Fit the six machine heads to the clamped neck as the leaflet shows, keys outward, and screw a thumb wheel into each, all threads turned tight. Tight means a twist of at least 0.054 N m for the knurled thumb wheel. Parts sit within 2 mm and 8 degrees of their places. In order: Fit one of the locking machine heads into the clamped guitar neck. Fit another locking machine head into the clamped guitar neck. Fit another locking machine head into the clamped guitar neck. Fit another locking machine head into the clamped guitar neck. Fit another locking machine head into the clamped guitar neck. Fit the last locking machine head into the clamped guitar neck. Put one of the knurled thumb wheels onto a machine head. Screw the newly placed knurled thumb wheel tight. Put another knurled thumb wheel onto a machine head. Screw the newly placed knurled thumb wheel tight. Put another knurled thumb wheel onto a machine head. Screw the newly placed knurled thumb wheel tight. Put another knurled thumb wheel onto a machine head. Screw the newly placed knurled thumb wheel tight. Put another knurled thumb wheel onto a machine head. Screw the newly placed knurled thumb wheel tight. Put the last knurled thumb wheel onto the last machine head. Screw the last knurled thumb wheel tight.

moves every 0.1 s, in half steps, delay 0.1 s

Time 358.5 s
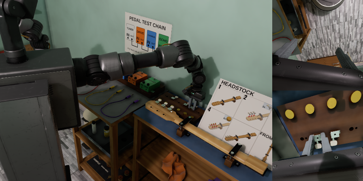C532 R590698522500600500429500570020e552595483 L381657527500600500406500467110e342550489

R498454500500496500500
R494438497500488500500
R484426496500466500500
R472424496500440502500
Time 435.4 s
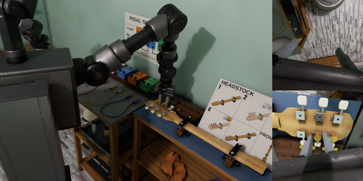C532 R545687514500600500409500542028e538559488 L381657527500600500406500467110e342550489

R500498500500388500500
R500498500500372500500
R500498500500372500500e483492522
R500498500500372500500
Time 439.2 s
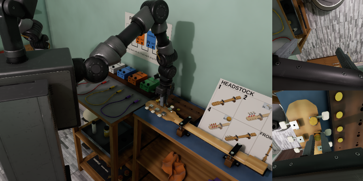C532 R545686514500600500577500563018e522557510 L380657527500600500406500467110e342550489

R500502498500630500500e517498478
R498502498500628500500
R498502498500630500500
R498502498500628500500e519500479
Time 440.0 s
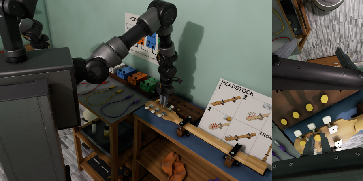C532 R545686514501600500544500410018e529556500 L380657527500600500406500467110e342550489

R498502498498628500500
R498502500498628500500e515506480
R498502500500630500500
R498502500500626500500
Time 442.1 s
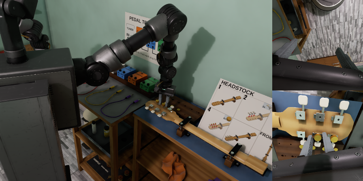C532 R545687514500600500408500538027e538559488 L381657527500600500406500467110e342550489

R500498500500374500500
R500498500500370500500
R500498500500372500500e483494522
R500500500500372500500
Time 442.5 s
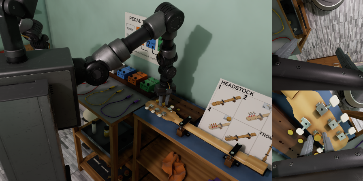C532 R545687514500600500409500458027e536558492 L381657527500600500406500467110e342550489

R498500500500372500500
R498498500500372500500e482494524
R500498498500372500500
R500500498500374500500
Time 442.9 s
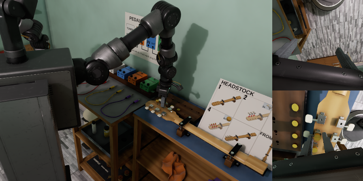C532 R545687514500600500477500403027e532557497 L381657527500600500406500467110e342550489

R500500500500372500500e482498524
R500498500500370500500
R500498500500372500500
R500500500500372500500e482500526
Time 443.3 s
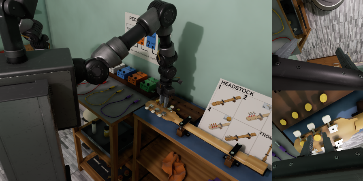C532 R545686514500600500561500421027e529556501 L381657527500600500406500467110e342550489

R500500500500372500500
R500500500500372500500
R500498500500374502500e483502522
R500498498500374502500
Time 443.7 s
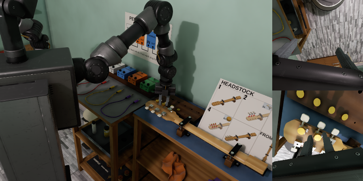C532 R545687514500600500600500499027e525557506 L380657527500600500406500467110e342550489

R500498500500372500500
R500500500500372500500e480506525
R500500500500370500500
R500500498500370500495e480508525
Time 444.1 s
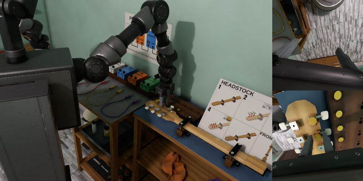C532 R545686514500600500564500577027e522557511 L381657527500600500406500467110e342550489

R498498500500372500500
R498498500500400502500
R498500500500446502495
hold
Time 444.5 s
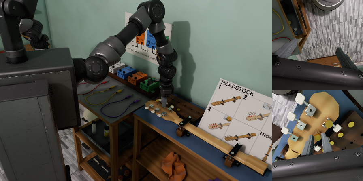C532 R545686514500600500486500599022e518559515 L380657527500600500406500467110e342550489

R500500500500498500495
hold
hold
hold
R500502500500550500500e505500497
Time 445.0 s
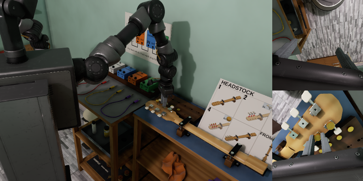C532 R545686514500600500478500598018e518559515 L380657527500600500406500467110e342550489

R500502498500600500500
R500502498500626500500
R500502498500628500500e517494478
R500502498500630500500
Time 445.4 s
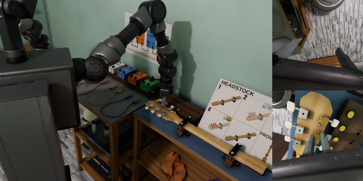C532 R545686514500600500532500595018e520558513 L380657527500600500406500467110e342550489

R500502498500630498500
R498502498500630500500e520496477
R498502498500628500500
R498502498500628500500
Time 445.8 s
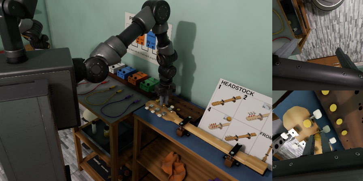C532 R545686514500600500594500534018e524557508 L380657527500600500406500467110e342550489

R498502498498628500500
R498502498500628500500e517500478
R498502498500628500500
R498502498500630500500
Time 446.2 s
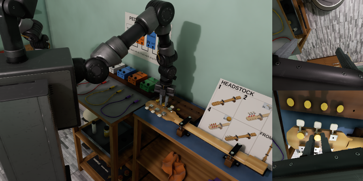C532 R545686514500600500586500448018e527556503 L381657527500600500406500467110e342550489

R498502498500628502500e517502478
R498502498500630502500
R498502500500630500500
R498502500498628500500e515504480
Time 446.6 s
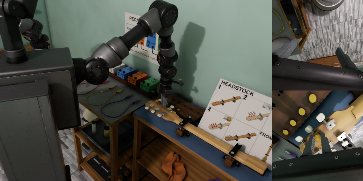C532 R545686514500600500512500401018e531556498 L381657527500600500406500467110e342550489

R498502500500628500500
R498502500500626500500
R498502500500628500500e517506478
R498502500500628500500
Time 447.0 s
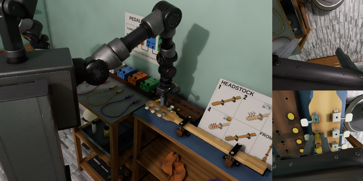C532 R545686514501600500430500428018e534557494 L380657527500600500406500467110e342550489

R498502500500630500500e515506480
R498500500502628500500
R500500500502620500500
R500500500500580502500
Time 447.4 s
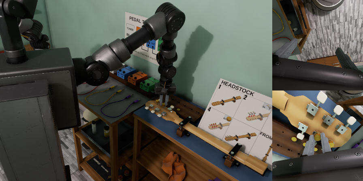C532 R545686514501600500400501509018e537559490 L380657527500600500406500467110e342550489

R500500500500534502500e502502500
hold
hold
hold
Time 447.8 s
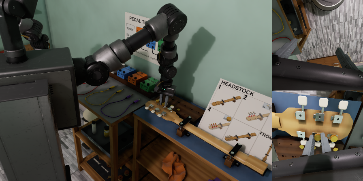C532 R545686514500600500410500544018e538559488 L381657527500600500406500467110e342550489

R500500500500500500510
R500500500500500500509
hold
hold
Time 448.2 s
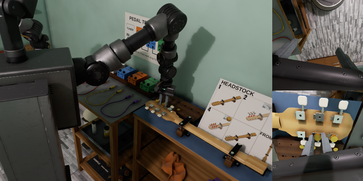C532 R545686514500600500410500544028e538559488 L381657527500600500406500467110e342550489

hold
hold
R498500500500474500500
R498500500500428500500
R500500500500390500500
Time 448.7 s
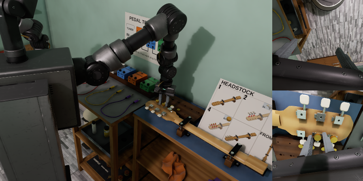C532 R545686514500600500405500533027e538559488 L381657527500600500406500467110e342550489

R500500500500376500500e483492522
R500498500500376500500
R498498500500374500500
R500498500500376500500e485492520
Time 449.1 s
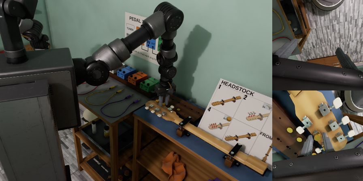C532 R545686514500600500413500450027e535558492 L381657527500600500406500467110e342550489

R500500498500376500500
R500500498500376500500e482494524
R500500500500374500500
R500498500500376500500
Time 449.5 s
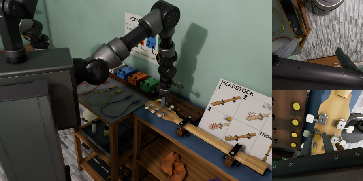C532 R545686514500600500482500402027e532557496 L381657527500600500406500467110e342550489

R498498500500376502500e485498522
R498498498500376502500
R500500500500374500500e482500526
R500500500502374500500
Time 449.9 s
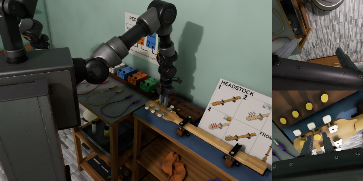C532 R545686514500600499564500423027e529556501 L381657527500600500406500467110e342550489

R500500500500374500500e482502524
R500498500500376500500
R500498500500374500500e480502525
R500498500500376502495
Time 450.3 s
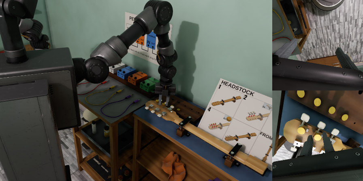C532 R545686514500600500600500500027e526556506 L381657527500600500406500467110e342550489

R500500500500374502500
R500500500500400500500e485504520
R500500498500448500495
R500498498500486500500
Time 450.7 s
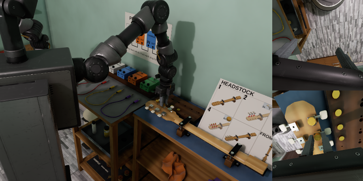C532 R545686514500600500573500568019e522557510 L381657527500600500406500467110e342550489

R498500500500498500495
hold
R500500500500500500495
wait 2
R500500500500550500500
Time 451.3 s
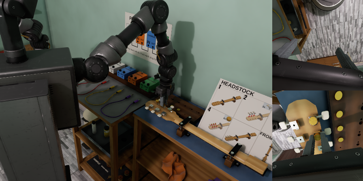C532 R545686514500600499571500570018e522557511 L380657527500600500406500467110e342550489

R498500500500598500500e513496482
R498500500500624500500
R498500500500624500500
R498500500500624500500e517498478
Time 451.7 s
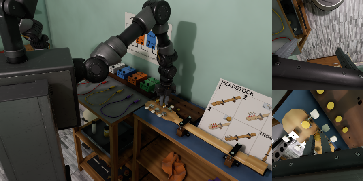C532 R545686514500600499597500523018e524557508 L381657527500600500406500467110e342550489

R498500500500626498500
R498500498500626498500
R498500498500626500500e518500476
R500500498502626500500
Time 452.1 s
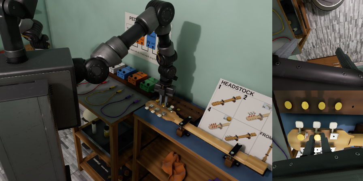C532 R545686514501600500580499440018e528556503 L380657527500600500406500467110e342550489

R500500500500626500500
R498500500500626500500e515504480
R498500500500628500500
R498500498500626500500
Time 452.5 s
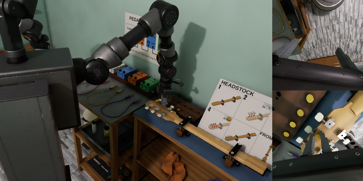C532 R545686514500600500505500400018e531557498 L381657527500600500406500467110e342550489

R498500498500626500500e517506480
R498500498500626500500
R500500500500626500500
R500502500500626502500e515508482
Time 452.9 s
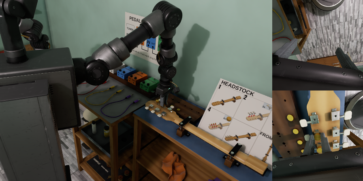C532 R545686514501600500426501433018e534557493 L381657527500600500406500467110e342550489

R498502500500626502500
R498502498500628500500
R498502498500618500500
R498500500500578502500
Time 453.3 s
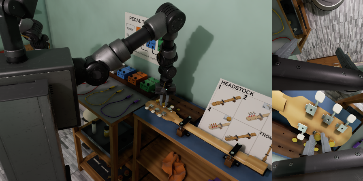C532 R545686514501600500401501514019e537559489 L381657527500600500406500467110e342550489

R498500500
R498500500500508500500
hold
hold
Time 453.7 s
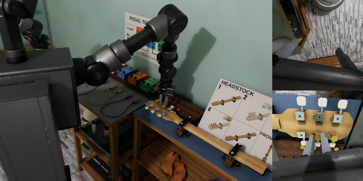C532 R545686514500600500411500547018e539560487 L381657527500600500406500467110e342550489

hold
R500500500500500500513
hold
hold
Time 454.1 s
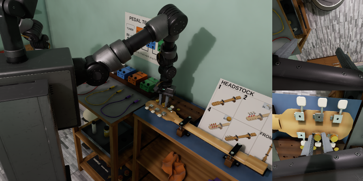C532 R545687514500600500411500546030e539560487 L381657527500600500406500467110e342550489

hold
R500496500500496500500e495496503
R500490500500482500500e489488506
R500482500500460500500
R506474501500432500500
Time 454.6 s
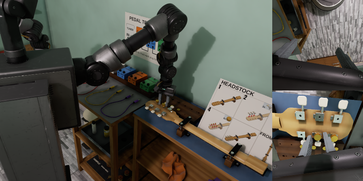C532 R545686514500600500409500542031e538559488 L381657527500600500406500467110e342550489

R516472502500410500500
R528482504500396500500e484484514
R540492506500390500500e487496520
R547500507500388500500e493506523
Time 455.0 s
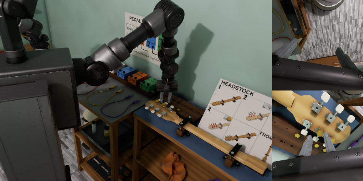C532 R548681515500600500401500486031e535554489 L380657527500600500406500467110e342550489

R549504509500386500500e495512523
R547508507500388500500e496516526
R546512507500388500500e498522528
R544518506500386500500e500528530
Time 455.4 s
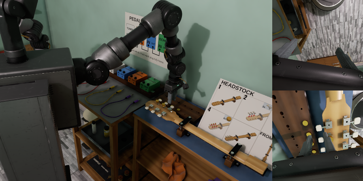C532 R558682516500600500440500420031e533556494 L381657527500600500406500467110e342550489

R542524506500390500500
R536530505500400500500
R530532504500418500500
R518534503502444500500
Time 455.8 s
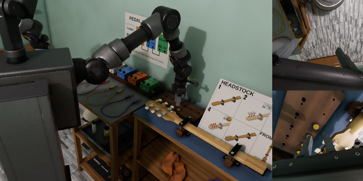C532 R566687517500600499511499401031e534563500 L380657527500600500406500467110e342550489

R510532501502468498500
R504524501
R500514500
R500506500
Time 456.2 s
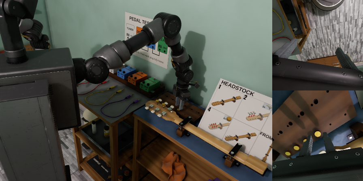C532 R569693518500600500538500407031e536569502 L381657527500600500406500467110e342550489

hold
hold
R498508500
R498516498
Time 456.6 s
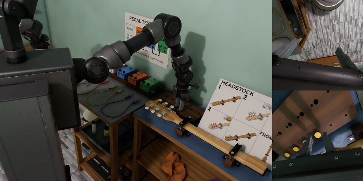C532 R569694518500600500538500407031e536570502 L381657527500600500406500467110e342550489

R498522498
R500520500
R500514500
hold
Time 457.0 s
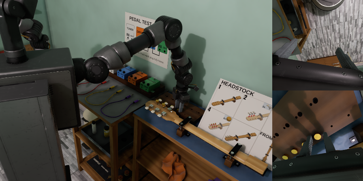C532 R569698518500600500538500407031e538573502 L381657527500600500406500467110e342550489

hold
R498498500500500500469
hold
hold
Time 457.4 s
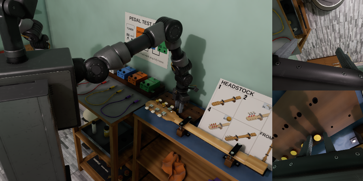C532 R569698518500600500538500407025e538574502 L380657527500600500406500467110e342550489

hold
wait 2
R500492500
R500480500500496500500
R498466498500482500500e482474512
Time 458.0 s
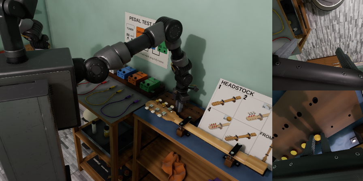C532 R569698518500600500538500407017e538573502 L381657527500600500406500467110e342550489

R495458495500462500500
R489458492500430500500
R487462490500406500500
R486464488500392502500
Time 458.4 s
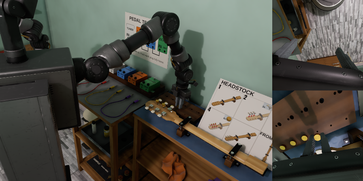C532 R568691517500600500561500421017e533567504 L381657527500600500406500467110e342550489

R485464490500386502500e463478529
R486464488500382500500e461482533
R485464490500380500500e461484533
R484468488500382500500e466488527
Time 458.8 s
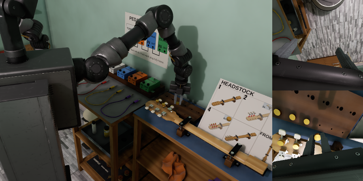C532 R565683515500600500599500487017e526562510 L381657527500600500406500467110e342550489

R480474485500382500500e468492526
R477484480500382502500e470498526
R473490480500380502500e472504528
R471494478500380500500
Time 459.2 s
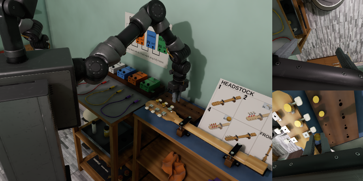C532 R561678512500600500577500564017e519560516 L380657527500600500406500467110e342550489

R469496477500384500500
R473500478500396500500
R477508480500412502500
R486520488500442502500
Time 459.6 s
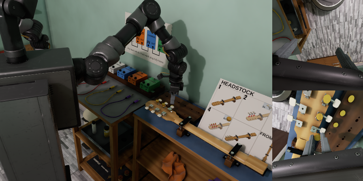C532 R555677508500600500507500600017e514561520 L380657527500600500406500467110e342550489

R493528495500470500500e512512498
R496528497500488500500e515508494
R500520500e511506496
Re504506501
